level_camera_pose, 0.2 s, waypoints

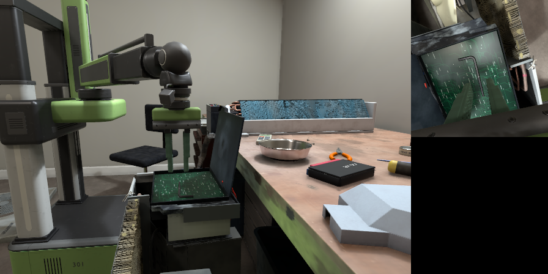R -69 181 578, 0 100 0, -99 0 -10, 26. Camera 873, 0 18 98, 100 1 0
R483545395500600500401500490026

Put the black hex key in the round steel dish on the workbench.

R483551395
